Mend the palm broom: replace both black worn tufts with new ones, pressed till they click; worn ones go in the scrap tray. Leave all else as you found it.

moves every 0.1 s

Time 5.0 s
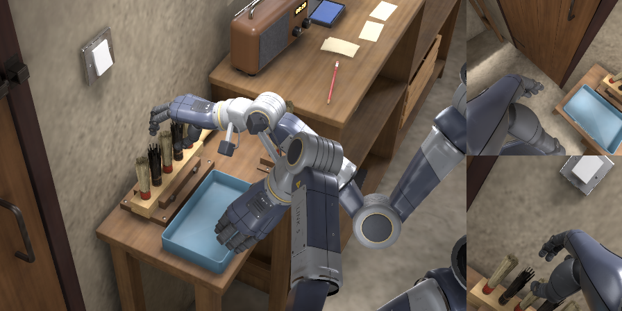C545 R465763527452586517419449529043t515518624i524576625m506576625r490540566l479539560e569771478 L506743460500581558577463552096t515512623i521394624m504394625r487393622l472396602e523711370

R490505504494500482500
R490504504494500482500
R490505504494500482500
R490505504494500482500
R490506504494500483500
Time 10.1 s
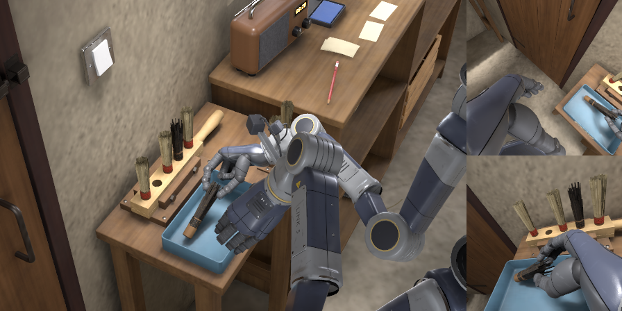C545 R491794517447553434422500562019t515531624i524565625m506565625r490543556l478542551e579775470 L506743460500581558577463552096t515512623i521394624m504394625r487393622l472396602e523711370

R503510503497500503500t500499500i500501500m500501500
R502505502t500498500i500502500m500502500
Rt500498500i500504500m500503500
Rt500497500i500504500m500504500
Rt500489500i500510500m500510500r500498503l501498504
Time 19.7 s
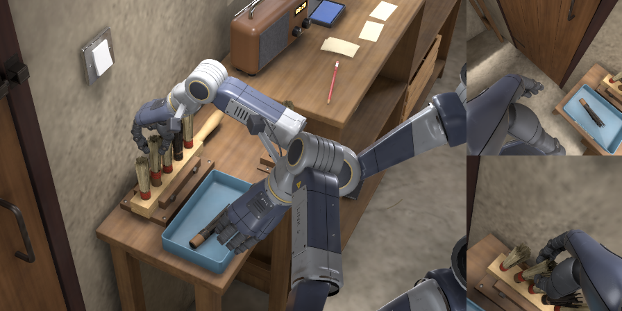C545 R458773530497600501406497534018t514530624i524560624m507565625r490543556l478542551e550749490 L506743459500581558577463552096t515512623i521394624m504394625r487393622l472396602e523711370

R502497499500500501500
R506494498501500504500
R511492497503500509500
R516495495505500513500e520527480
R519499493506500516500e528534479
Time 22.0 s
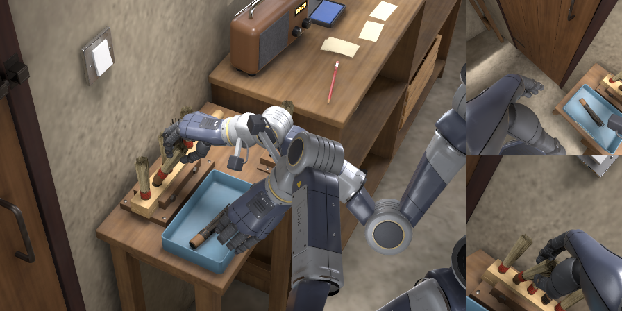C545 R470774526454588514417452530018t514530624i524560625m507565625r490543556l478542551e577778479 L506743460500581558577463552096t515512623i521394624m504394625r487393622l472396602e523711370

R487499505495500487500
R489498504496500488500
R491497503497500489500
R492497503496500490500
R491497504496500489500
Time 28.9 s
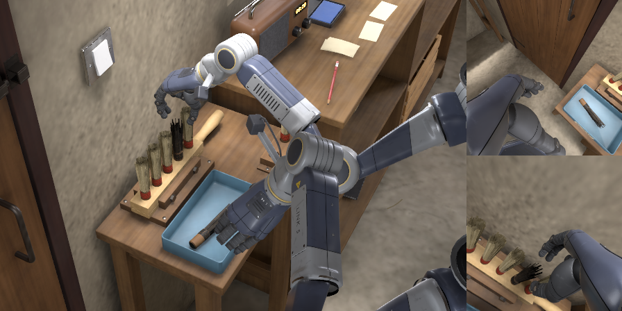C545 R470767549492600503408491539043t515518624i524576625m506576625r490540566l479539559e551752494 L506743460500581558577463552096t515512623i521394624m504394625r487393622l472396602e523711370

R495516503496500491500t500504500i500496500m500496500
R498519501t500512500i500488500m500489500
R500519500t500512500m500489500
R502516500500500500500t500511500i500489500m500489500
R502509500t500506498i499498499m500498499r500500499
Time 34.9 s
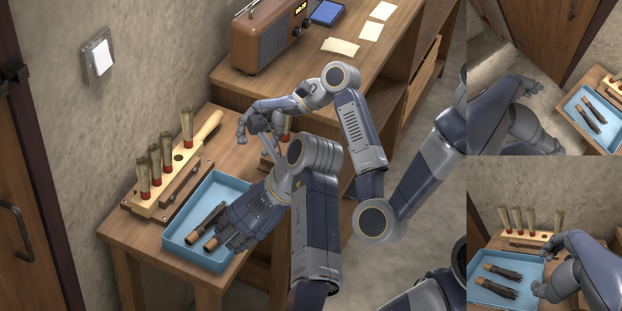C545 R513773535464583458420496560043t515518624i524576625m506576625r490540566l478539559e573775480 L506743460500581558577463552096t515512623i521394624m504394625r487393622l472396602e523711370

R521487536515500491500e482494526
R521494537515500491500
R521496538516499491500
R521498538516499491500
R522498538515500491500
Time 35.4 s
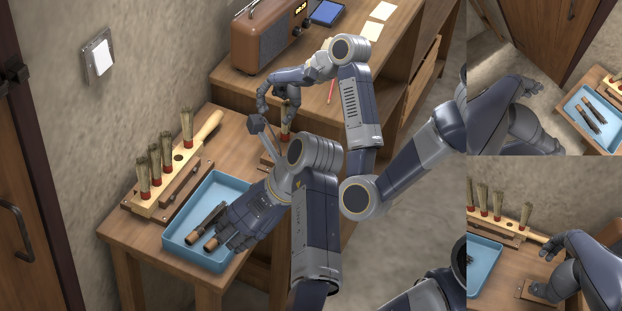C545 R525771557480597485419493558043t515518624i524576625m506575625r490540566l478539559e567774495 L506743460500581558577463552096t515512623i521394624m504394625r487393622l472396602e523711370

R521498536515500491500
R519498534514499491500
R515499526511500493500e499499512
R511499517507500496500
R506499508504500498500
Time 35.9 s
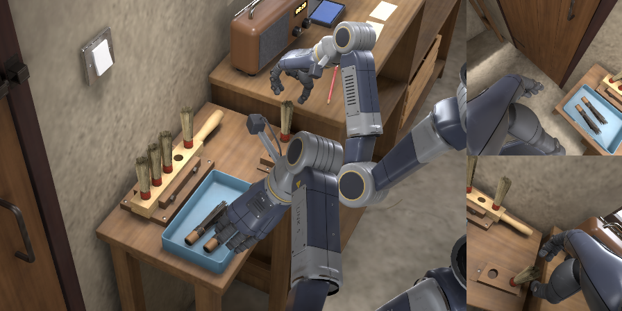C545 R534770572493600504418492556043t515518624i524576625m506575625r490540566l478539559e567774504 L506743460500581558577463552096t515512623i521394624m504394625r487393622l472396602e523711370

hold
hold
hold
R500504500499500499500
R498510501498500497500
R498517502497500496500
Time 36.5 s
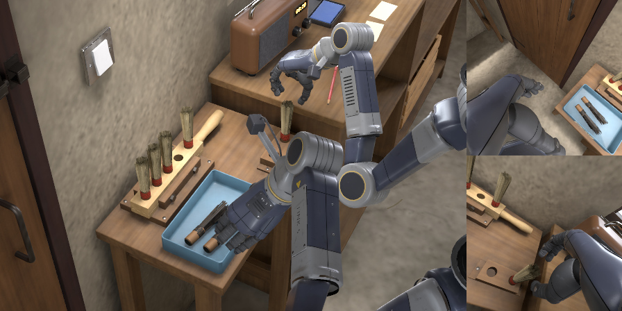C545 R533773572496600503418495556043t515518624i524576625m506575625r490540566l478539559e567774504 L506743460500581558577463552096t515512623i521394624m504394625r487393622l472396602e523711370

R498521501497500496500t500504500i500497500m500496500
R499522501498500497500t500511500i500489500m500489500
R500520500m500489500
R501514499t500510500i500489500m500489500
R501509499t500504501i500496500m500495500
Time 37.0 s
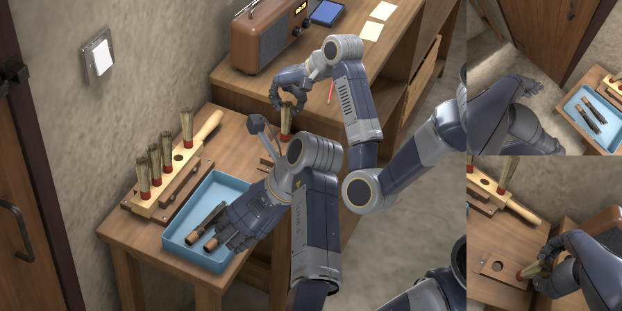C545 R533783573500600500417500556023t515527624i524566625m506565625r490540566l478539559e572778502 L506743460500581558577463552096t515512623i521394624m504394625r487393622l472396602e523711370

R501504500t501509498i499496499m500496498r500500499
Rt503523491i498491496m499491495r500500497l501500498
Rt504533486i497486495m499487493
Rt503530487i498485495r500500497l501501497
Rt503532487i497481494m500483493r500500497
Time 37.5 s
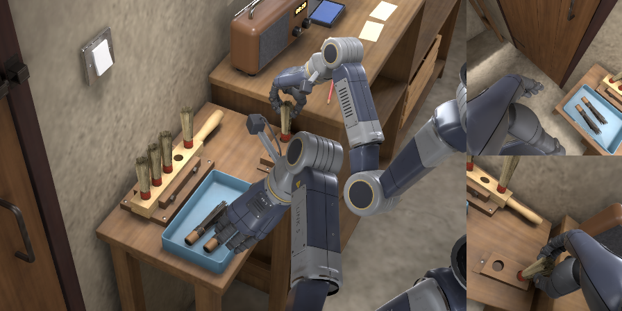C545 R533785573500600500417500556019t516531623i524565625m506563624r490540563l479540557e573779502 L506743460500581558577463552096t515512623i521394624m504394625r487393622l472396602e523711370

R501494500r500500497l500500498
R501489500r500500497l500500498
R501482499t503531487i497483494m499484493r500500497l500500498
R499477497500500501500t502529488i498484494m499486493l500501498
R492478489502499504500t502527489i498485495m499487494r500501498l500501498
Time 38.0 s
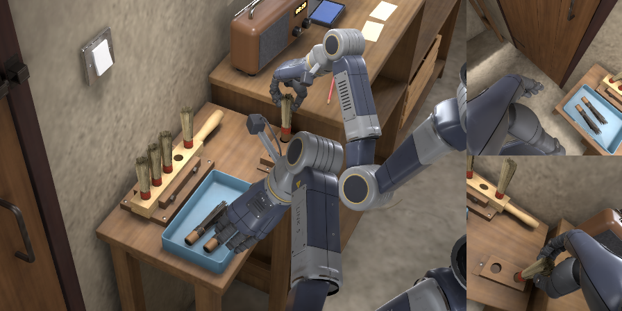C545 R532778572499600500417499556019t515530624i524564625m507563625r490540559l479540554e569776504 L506743460500581558577463552096t515512623i521394624m504394625r487393622l472396602e523711370

R484483480505497508500t502526490r500501498l500501498
R477489471507496512500i497486496m499487495l500501498e513510474
R471493465508495515500t502525491m499488495r499501499
R469495463508494516500
R469495463508494517500t502524491i498486495r500502499
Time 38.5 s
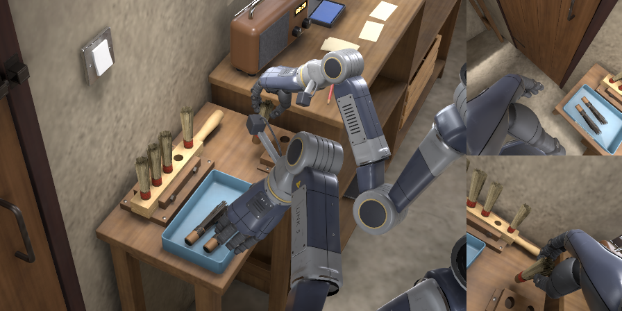C545 R519772559480597511416477549019t515530624i524564626m506563625r490541557l478542551e578782492 L506743460500581558577463552096t515512623i521394624m504394625r487393622l472396602e523711370

R469496464508495517500t502523491i498487495
R469496465508495516500
R469497469508495515500
R469500475507496514500t502525491i498486496
R469504489505497510500t503527490i498486495m500487494
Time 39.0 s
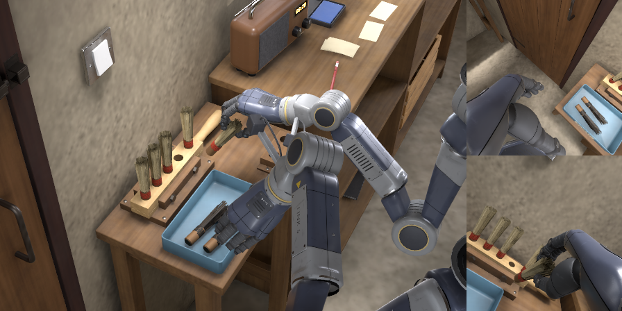C545 R499770540449583522424444534019t515529624i524564625m506563625r490543556l478542551e596789487 L506743460500581558577463552096t515512623i521394624m504394625r487393622l472396602e523711370

R470507502503499506500e490495496
R476506507501500504500
R485504506
R494501505
R499500502
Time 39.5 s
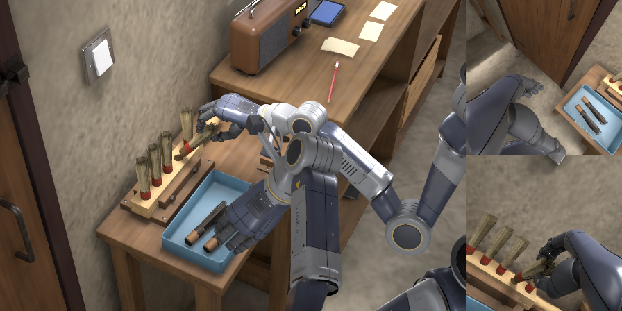C545 R487773542444579524427439532019t515529624i525564625m507563625r490543556l478542551e591787486 L506743460500581558577463552096t515512623i521394624m504394625r487393622l472396602e523711370

R501499501501500501500
hold
hold
R491502504498500495500
R482504507496500490500
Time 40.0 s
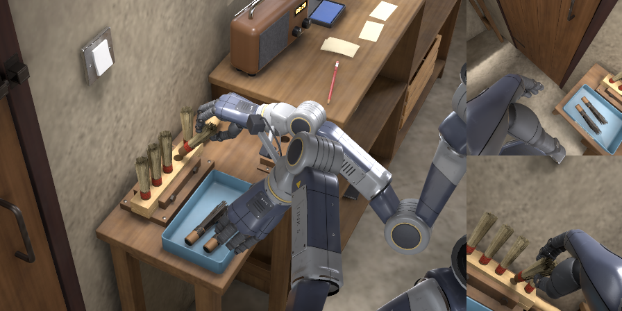C545 R486773543446581523426441532019t515529624i525564625m507563625r490543556l478542551e588786486 L506743460500581558577463552096t515512623i521394624m504394625r487393622l472396602e523711370

R480502508495500487500
R484500507494500486500
R488498506494500488500
R491497505495500489500
R493497504496500489500
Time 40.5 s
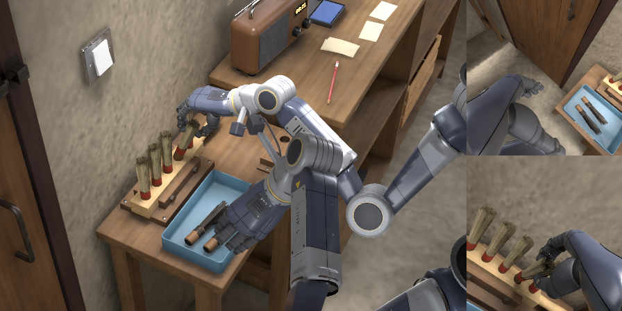C545 R477774546467593514414464537019t515529624i525564625m507563625r490543556l478542551e568774487 L506743460500581558577463552096t515512623i521394624m504394625r487393622l472396602e523711370

R492498503496500490500
R490498504495500489500
R489498506495500488500
R488499506495500489500
R489500505496500490500
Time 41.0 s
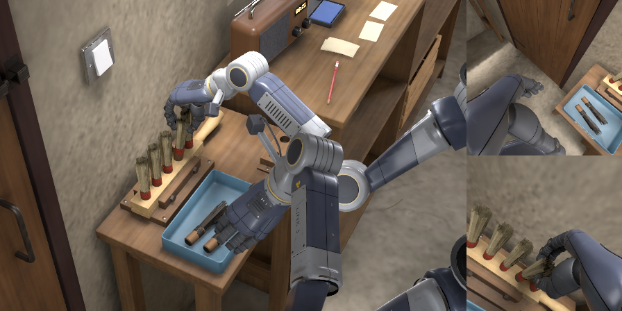C545 R472774549487599505409486539019t515529624i525563625m507563625r490543556l478542551e556761493 L506743460500581558577463552096t515512623i521394624m504394625r487393622l472396602e523711370

R491501504497500491500
R493501503497500493500
R497500502
R500499501
hold
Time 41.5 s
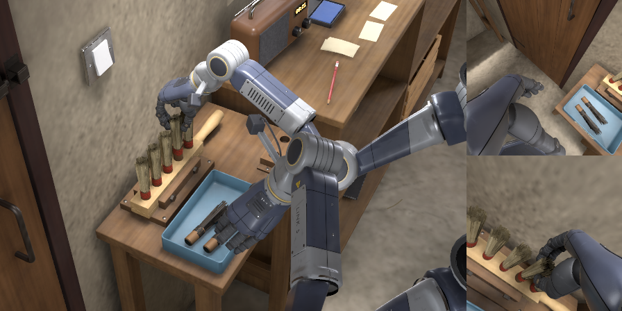C545 R469775550497600501408497540019t515529624i525563625m507563625r490543556l478542551e551754498 L506743460500581558577463552096t515512623i521394624m504394625r487393622l472396602e523711370

hold
Rt504530488i497484494m499486494
R501502500t505533486i496483494m499485494e499498498
R501504500m499485493
R501505499
R502505500i497482493
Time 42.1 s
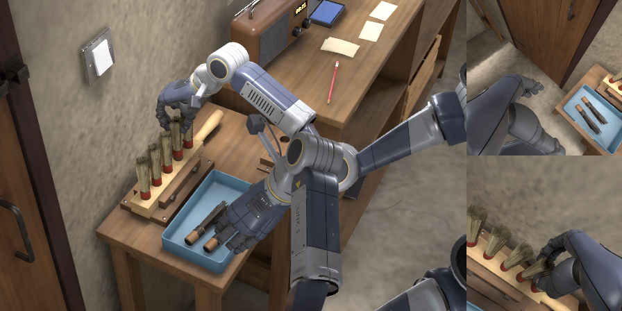C545 R469776550497600501408497540019t515530624i523564625m506563625r490543556l478542551e552754497 L506743460500581558577463552096t515512623i521394624m504394625r487393622l472396602e523711370

R501505500
R501505500
R501505500
R502506500
R502508500
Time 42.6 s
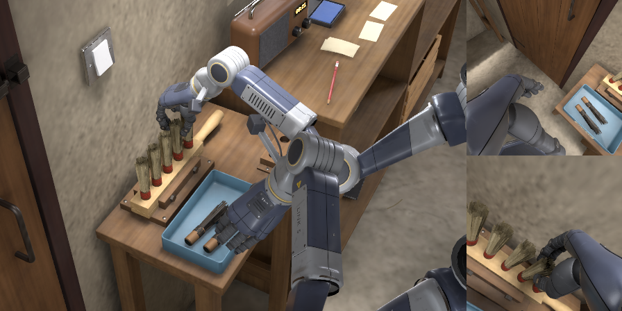C545 R469778550497600501408496540018t516530624i523564625m506562625r490543556l478542551e552755497 L506743459500581558577463552096t515512623i521394624m504394625r487393622l472396602e523711370

R501510500
R501513500
R502515500
R502516500
R500501501500500499500
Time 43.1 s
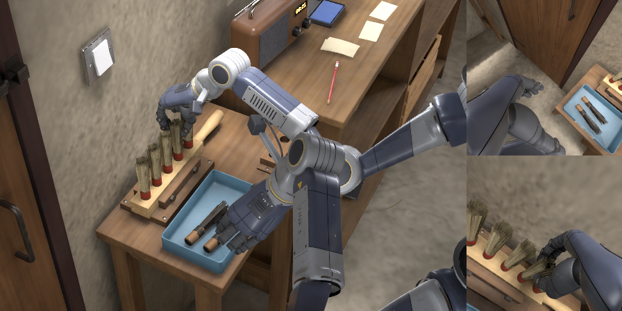C545 R469779550495600502408495540018t516530624i523564625m506562624r490543556l478542551e553756497 L506743459500581558577463552096t515512623i521394624m504394625r487393622l472396602e523711370

R501500500
Rt503533486i498483494m499484493
hold
hold
hold
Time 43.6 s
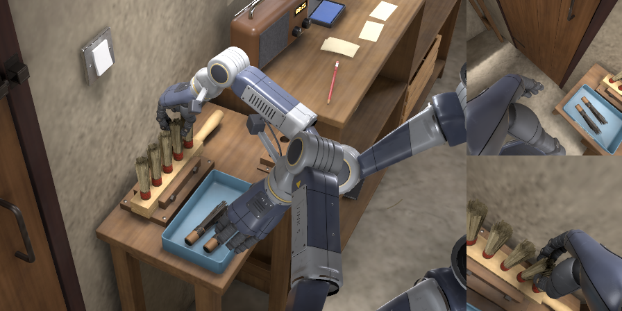C545 R469778550496600502408496540018t515530624i523564625m504562624r490543556l478542551e552756497 L506743460500581558577463552096t515512623i521394624m504394625r487393622l472396602e523711370

R501501499499500499500t503524491i499488496m501489495
Rt501507498i500496499m501497499
Rt500499500i500501500m500501500
Rt500498500i499503500m499502500
Rt500497500i499504500m499503500
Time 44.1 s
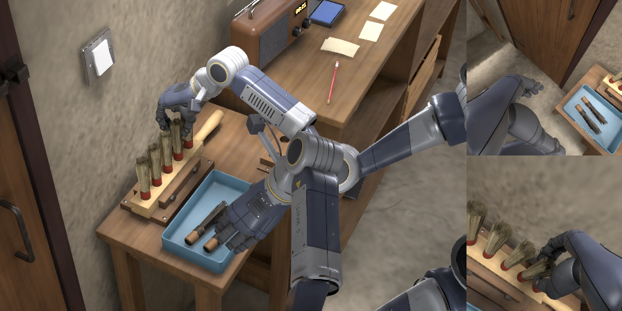C545 R469779550497600501408497540022t515527624i524565625m504564625r490543556l478542551e552755497 L506743460500581558577463552096t515512623i521394624m504394625r487393622l472396602e523711370

Rt500496500i500504500m500504500
Rt500496500i500504500m501506500r500498503l500500503
R502499500i501502500m502504500r500498506l500499504
R502498500t500495500i500505500m502507500r500499504l501498506
R501495500t500494500i500506500m501506500r500500502l500499503
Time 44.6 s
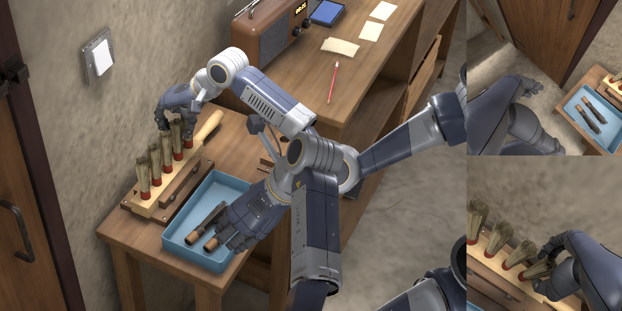C545 R469779550497600501408497540032t515523624i524570625m505570625r490541560l478541554e552756497 L506743460500581558577463552096t515512623i521394624m504394625r487393622l472396602e523711370

R501490500r500500502
R501483500l500500502
R503477500501500501500t500495500i500505500m500505500
R509476497502500503500t500490500i500510500m500510500r500500502
R515477494503500507500
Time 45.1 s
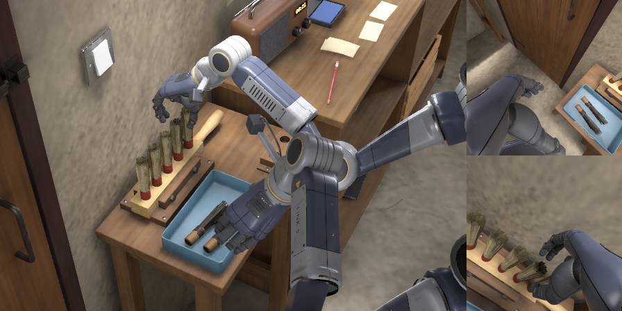C545 R470770550495600502408495540051t515514624i523580625m506580625r490541563l478540558e551754496 L506743460500581558577463552096t515512623i521394624m504394625r487393622l472396602e523711370

R523480490504500511500r500500502l500499501
R530483487505500514500r500500502
R534484486506500515500e527530477
R535485486507500515500l501500501e530529480
R534486487507500515500t500500501
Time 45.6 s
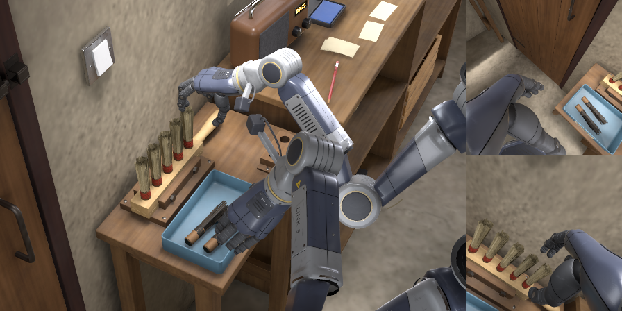C545 R485760543470594513413467538062t515508624i523586625m506585625r490541566l478539559e564768485 L506743460500581558577463552096t515512623i521394624m504394625r487393622l472396602e523711370

R530487489506500513500
R522490492504500510500
R514494495502500506500
R507498498
R503499499500500501500
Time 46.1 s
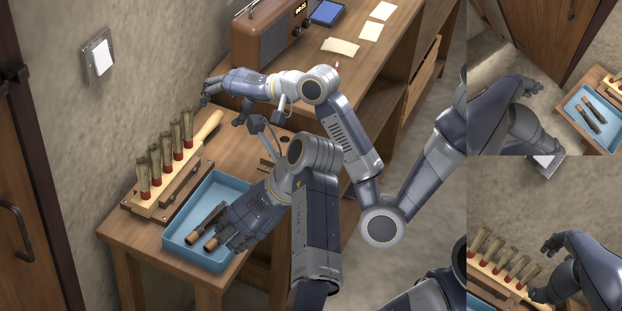C545 R494755539455587520420451535062t515508625i523586625m506585625r490541566l479539560e575777482 L506743460500581558577463552096t515512623i521394624m504394625r487393622l472396602e523711370

hold
hold
hold
hold
hold
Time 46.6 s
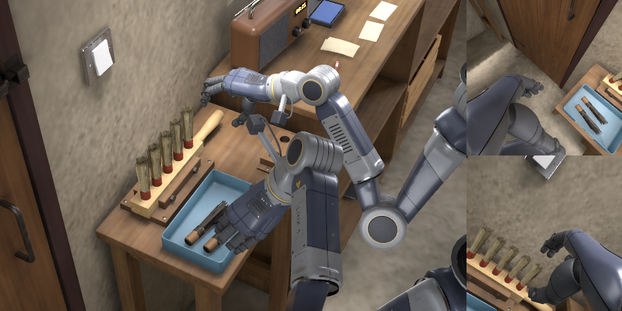C545 R494755539455587520420451535062t515508625i523586625m506585625r490541566l479539560e576778482 L506743460500581558577463552096t515512623i521394624m504394625r487393622l472396602e523711370

hold
hold
hold
hold
hold
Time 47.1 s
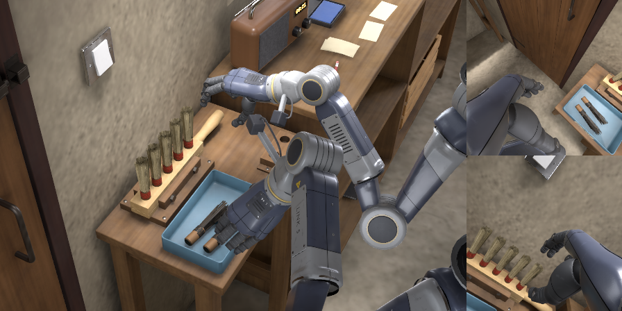C545 R494755539455587520420451535062t515508625i523586625m506585625r490541566l479539560e576778482 L506743460500581558577463552096t515512623i521394624m504394625r487393622l472396602e523711370

done
